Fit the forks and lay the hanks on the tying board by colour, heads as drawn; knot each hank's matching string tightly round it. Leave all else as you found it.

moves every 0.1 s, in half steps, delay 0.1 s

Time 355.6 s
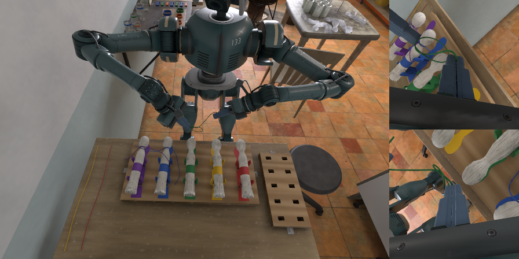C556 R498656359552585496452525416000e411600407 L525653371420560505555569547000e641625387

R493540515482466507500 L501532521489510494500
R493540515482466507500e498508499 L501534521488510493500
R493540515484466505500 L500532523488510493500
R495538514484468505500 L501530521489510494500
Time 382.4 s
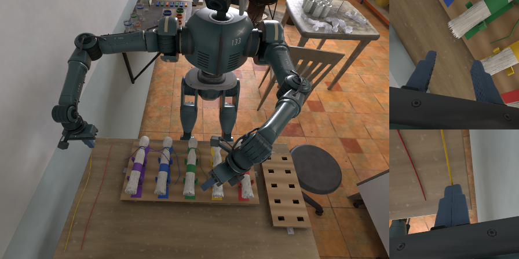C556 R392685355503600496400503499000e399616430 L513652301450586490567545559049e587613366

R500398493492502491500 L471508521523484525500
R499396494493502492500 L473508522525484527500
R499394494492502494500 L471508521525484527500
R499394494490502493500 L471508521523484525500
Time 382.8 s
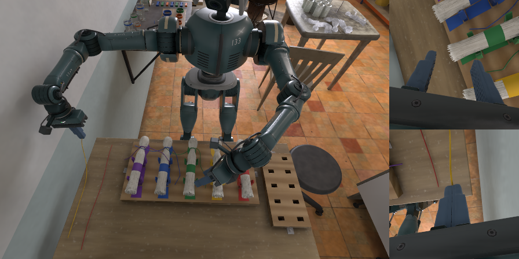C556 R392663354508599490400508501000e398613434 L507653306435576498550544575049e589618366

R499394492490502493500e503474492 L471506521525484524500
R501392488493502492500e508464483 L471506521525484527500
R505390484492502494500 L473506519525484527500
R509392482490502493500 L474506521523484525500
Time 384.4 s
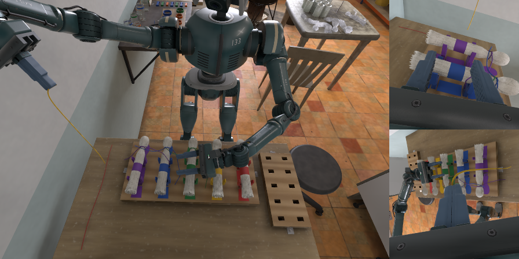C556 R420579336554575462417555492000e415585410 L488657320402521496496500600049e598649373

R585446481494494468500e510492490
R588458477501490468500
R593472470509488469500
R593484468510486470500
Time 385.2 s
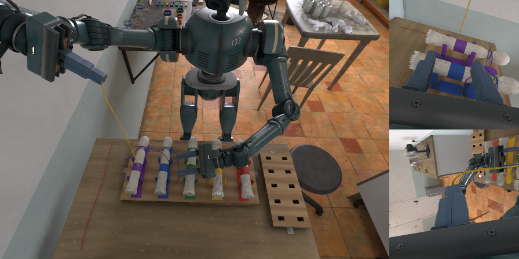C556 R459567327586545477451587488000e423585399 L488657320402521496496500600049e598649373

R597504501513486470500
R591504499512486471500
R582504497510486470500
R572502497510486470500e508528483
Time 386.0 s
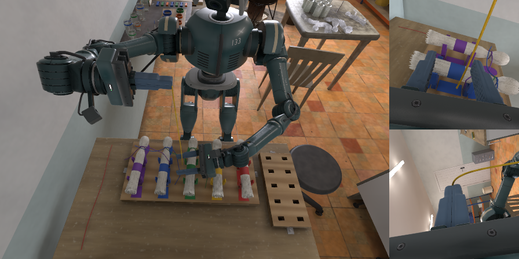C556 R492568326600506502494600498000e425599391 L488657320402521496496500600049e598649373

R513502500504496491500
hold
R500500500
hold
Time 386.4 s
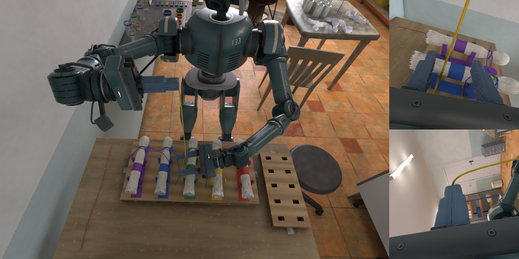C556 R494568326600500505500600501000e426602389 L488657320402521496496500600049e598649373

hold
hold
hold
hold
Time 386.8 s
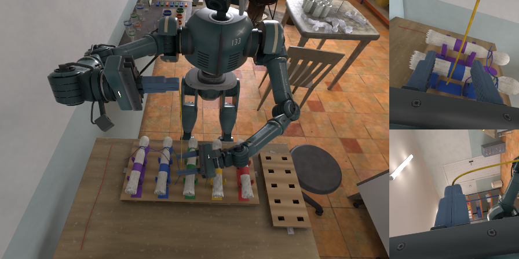C556 R494568326600500505500600501000e426602389 L488657320402521496496500600049e598649373

hold
hold
hold
hold
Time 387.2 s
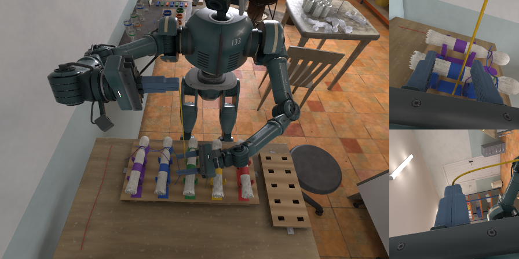C556 R494568326600500505500600501000e426602389 L488657320402521496496500600049e598649373

hold
hold
hold
hold
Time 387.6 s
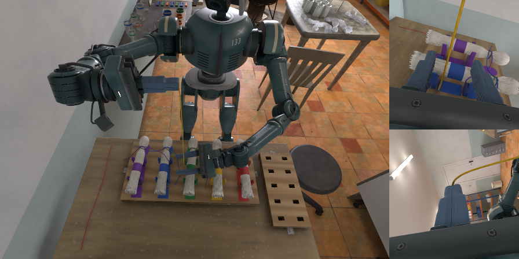C556 R494568326600500505500600501000e426602389 L488657320402521496496500600049e598649373

hold
hold
hold
hold
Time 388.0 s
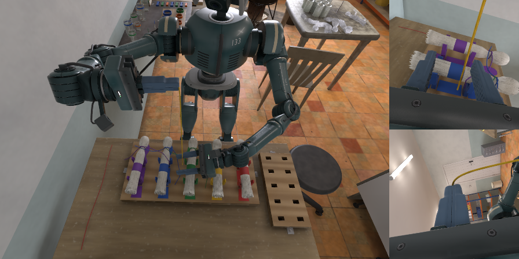C556 R494568326600500505500600501000e426602389 L488657320402521496496500600049e598649373

hold
L500500500500498500460
L500500500500498500460
L500500500500500500460
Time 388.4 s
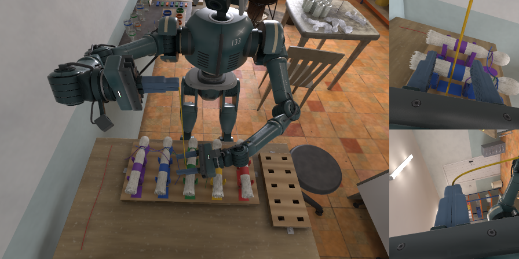C556 R494568326600500505500600501000e426602389 L488657320402521495495500600043e598649373

L500500500500500500461
hold
hold
hold
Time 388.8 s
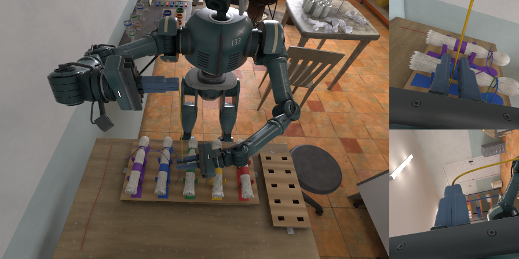C556 R494568326600500505500600501000e426602389 L488657320402521495495500600007e598649373

hold
hold
hold
L500500500498502499500
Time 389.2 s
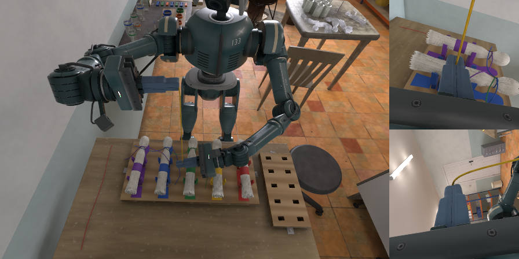C556 R494568326600500505500600501000e426602389 L488657320402521495495500600000e598649373

L500500500486504499500
L498498499471506498500
L499498502464508498500
L500492500463510499500
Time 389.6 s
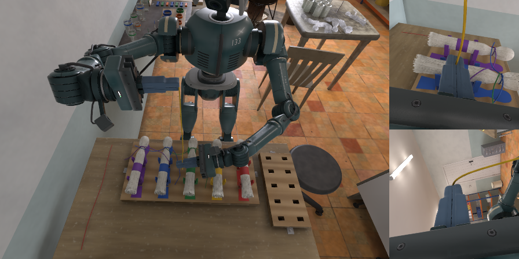C556 R494568326600500505500600501000e426602389 L488656320402521495498514599000e598649373

L500488500463510499500
R497502500 L500482500463508499500
R486520502509500502500 L504462505472504501500e512484494
R472542504522500501500 L508440506483502502500
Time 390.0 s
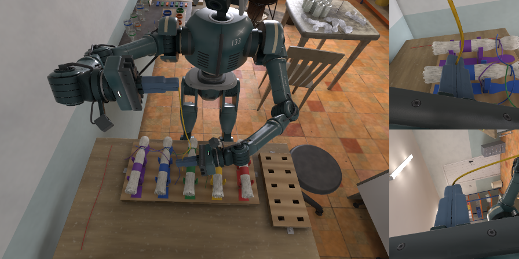C556 R494569326600500505500600501000e426602389 L488653320402521496504540591000e597650373

R458560506532500501500 L510418510488502506500
R451570505537500501500 L512406511487502507500
R458576498539500502500 L512400514484504508500
R470576493539500502500 L510398513480504507500
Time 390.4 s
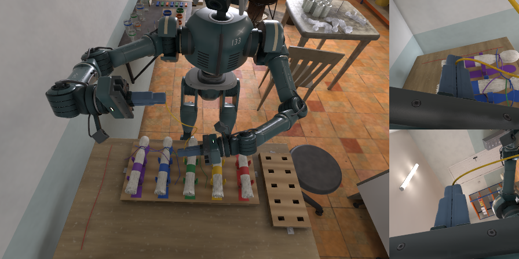C556 R485582327600500504499597525000e420608393 L490635323401516495504550587000e602644371

R485576483539498502500 L509398512473504509500
R497576475538498504500 L504400511466504509500
R507572468536500502500 L504406508463502509500
R514568465536500502500 L503406510464504511500
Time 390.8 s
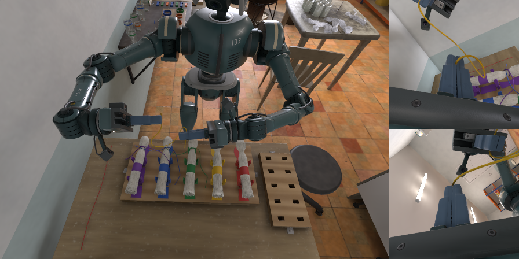C556 R482598323600500505497586551000e419614393 L492614325401509495502568573000e604637369

R529554459536500502500 L501418506472502511500
R550540455538500504500 L499428502481502508500
R578522464533500503500 L498450496495500506500
R599510480526502502500e535496477 L497468490508500506500
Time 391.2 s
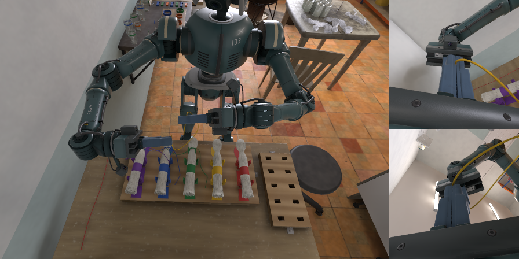C556 R490609314600500505496569572000e427617386 L492597326400501495498580560000e602632368

R599502495519502502500e523494483 L497484480516500502500
R586500503514502501500e518494489 L499492469519500502500e490488500
R555500504510500500500 L501502446524500501500
R524500501 L502516421532500501500
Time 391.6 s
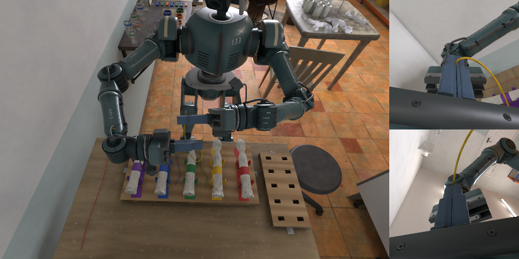C556 R510610313600500505496558581000e434616382 L492594321400500495497572569000e599628367

L503530414536498502500
L501556423539498502500
L500576444539498502500
L494590468539500502500
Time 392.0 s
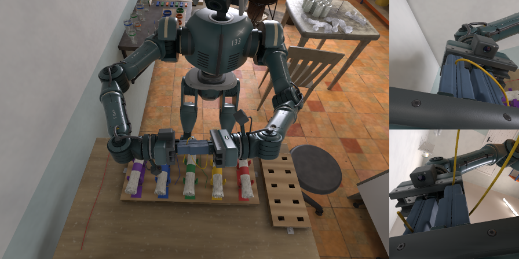C556 R511609313600500505496557582000e434616381 L492603304400500495496551586000e588626366

L493584487532500501500
L494564495524498501500
L496536499513498500500
L498514499
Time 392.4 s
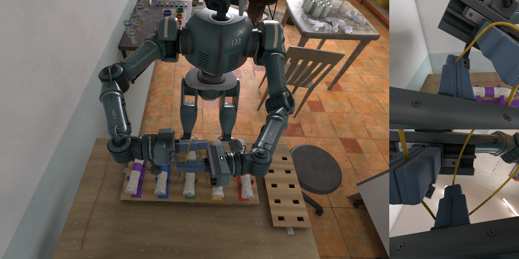C556 R511609313600500505496557582000e434616381 L491619301400500495495531595000e584633367

hold
hold
hold
hold
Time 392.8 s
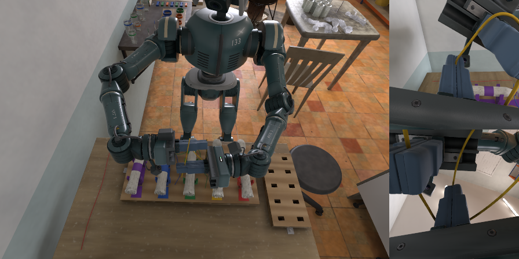C556 R511609313600500505496557582000e434616381 L491619301400500495495531595000e584634367

hold
hold
hold
hold
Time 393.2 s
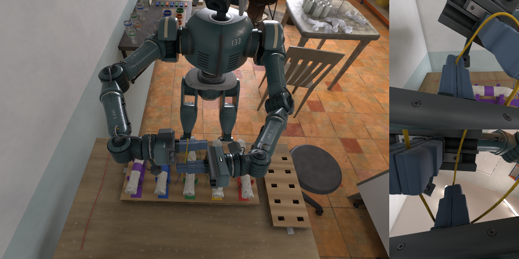C556 R511609313600500505496557582000e434616381 L491619301400500495495531595000e584634367

hold
hold
hold
hold
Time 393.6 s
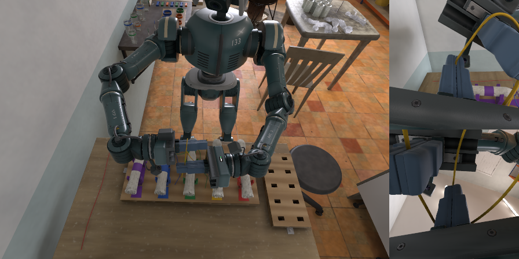C556 R511609313600500505496557582000e434616381 L491619301400500495495531595000e584633367

L500500500500500500516
hold
hold
hold
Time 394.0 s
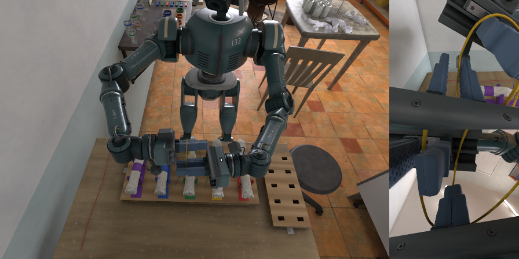C556 R511609313600500505496557582000e434616381 L491619301400500495495531595016e584633367

L512500501506500499500
L538500504514500501500
R501500498500504500500 L560500503522500501500
R501500498500510500500 L572502505524500501500
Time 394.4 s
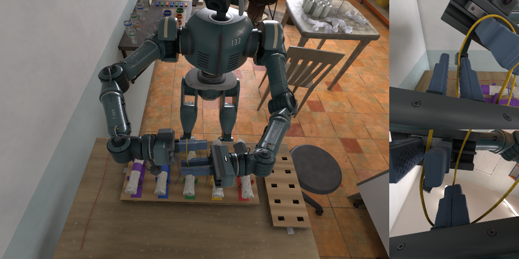C556 R511609313600500505496557582000e434616381 L496619301400500495495525597016e587634367

R500500497500520500500 L571502509523502503500
R498500493500528500500 L566504513522502501500
R498502493500534500500 L552504517517498501500
R498502493500534500500 L536502522512494501500
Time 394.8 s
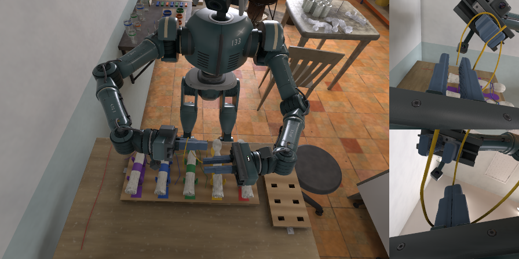C556 R511609312599500489509557581000e428616386 L510620303400500495495508600016e600638369

R498500493500534500500 L522502527507490500500
R499500492500534500500 L513500530504488501500
R498500493500536500500 L509500532504488501500
R496500492500536500500 L505500536504486501500
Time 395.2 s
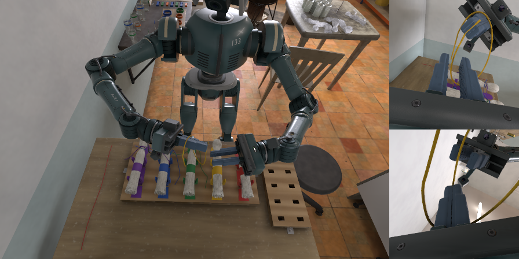C556 R511609310593500464530557576000e420616392 L515620309401500487487503599016e612641373

R496500492500536500500 L504500538503486500500
R496500492500536500500 L504500538503486500500
R496500495500528500500 L504498528502490501500
R497500498500514500500 L502498514
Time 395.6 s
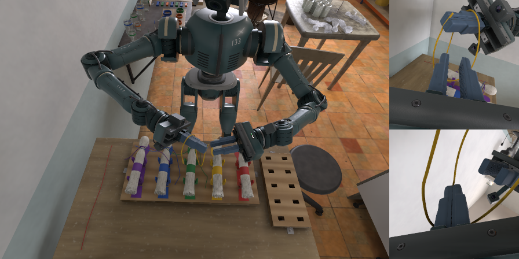C556 R510609309581500441548557566000e416613397 L516620317403500477477500597016e622641377

R497500498 L500500503
hold
R500500500
L500500500
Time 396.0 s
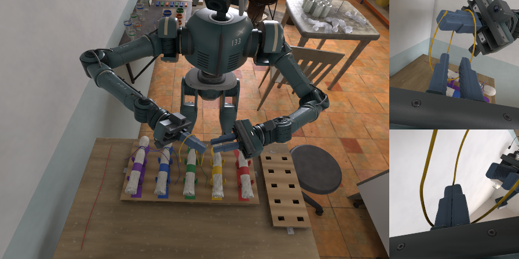C556 R510609308579500438551557565000e416612398 L516620318403500477477500597016e624641378

hold
hold
hold
hold
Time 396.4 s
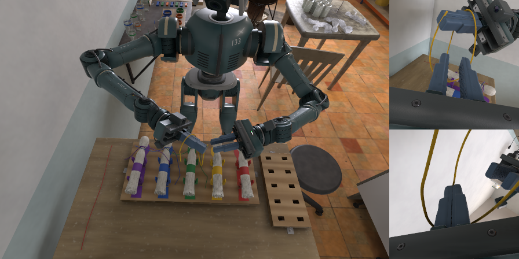C556 R510609309579500438551557565000e416612398 L516620318403500477477500597016e624641378

hold
hold
hold
hold
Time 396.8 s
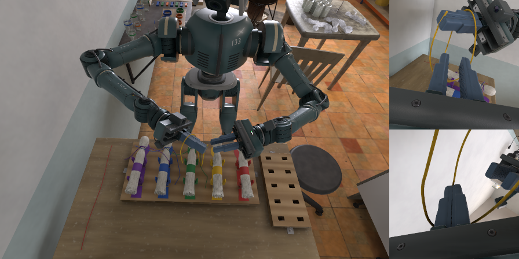C556 R510609309579500438551557565000e416612397 L516620318403500477477500597016e624641378

hold
hold
hold
hold
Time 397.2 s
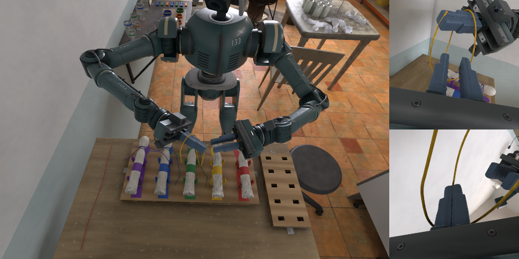C556 R510609309579500438551557565000e416612397 L516620318403500477477500597016e624641378

hold
hold
hold
hold
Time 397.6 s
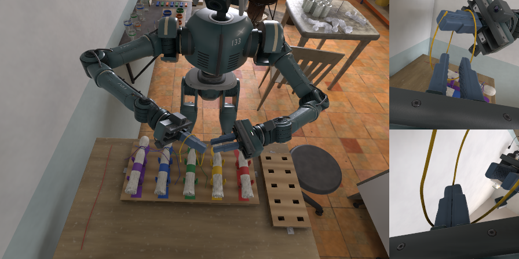C556 R510609309579500438551557565000e416612397 L516620318403500477477500597016e624641378

hold
hold
hold
hold
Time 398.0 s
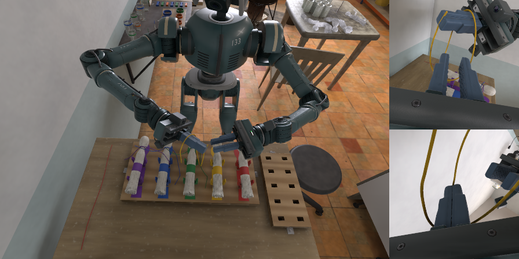C556 R510609309579500438551557565000e416612397 L516620318403500477477500597016e624641378

hold
L462506481
L428512465
L431510472
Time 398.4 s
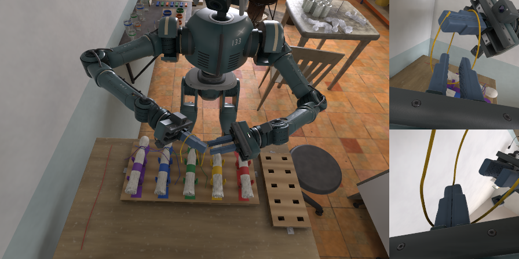C556 R510609309579500438550557565000e416612397 L511620316403500477477500597016e622641377

L452504484
L447500484500498500500
L426500481
L431500482
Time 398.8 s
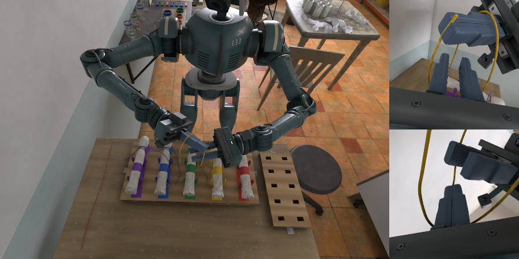C556 R510609309579500438550557565000e416612397 L498621311403500477477500597016e609641372

L455500486
L480500493
L494500498
hold
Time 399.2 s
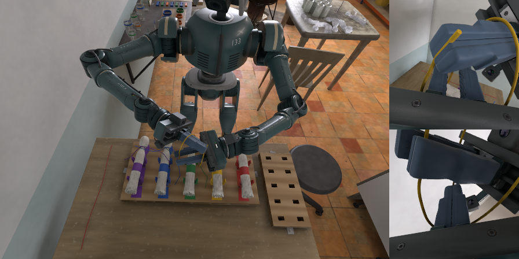C556 R510609309579500438551557565000e416612397 L490621309403500476476500597016e599639369

hold
hold
hold
hold
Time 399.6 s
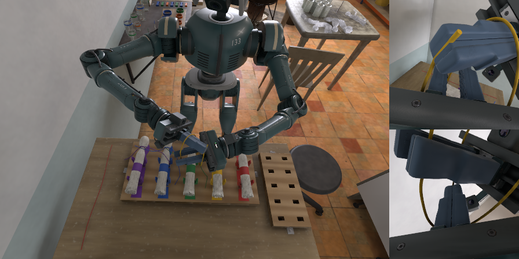C556 R510609309579500438551557565000e416612397 L489621309403500476476500597016e599639369

hold
hold
hold
hold
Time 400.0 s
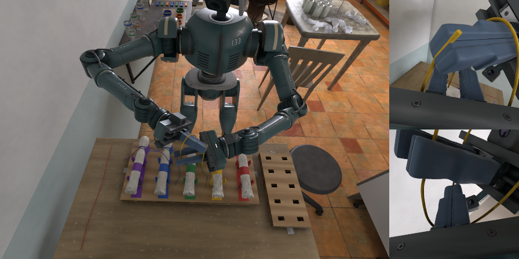C556 R510609309579500438551557565000e416612397 L489621309403500476476500597016e599639369

hold
hold
hold
hold
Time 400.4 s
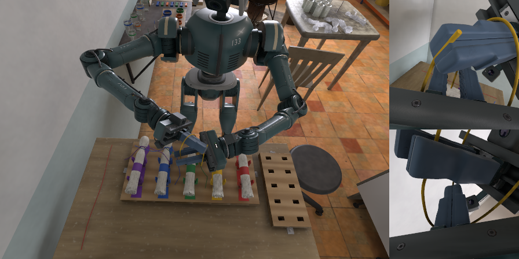C556 R510609309579500438551557565000e416612397 L490621309403500476476500597016e599639369

hold
hold
hold
hold
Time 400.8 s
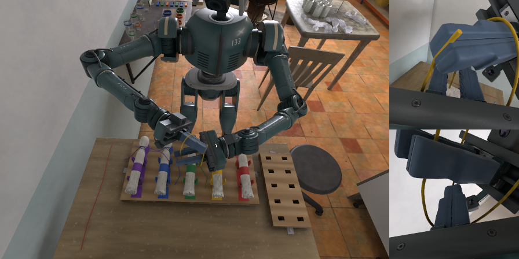C556 R510609309579500438551557565000e416612397 L490621309403500476476500597016e599639369

L500500500500500500484
hold
hold
hold
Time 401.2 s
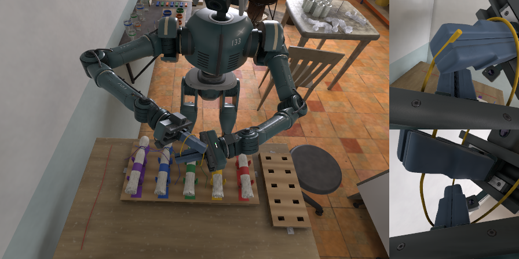C556 R510609309579500438551557565000e416612397 L490621309403500476476500597001e599639369

L502500501
R500500500498500506500 L521498509
R500500500496496515500 L547496518e554494508
R502498501494492521500 L563494526
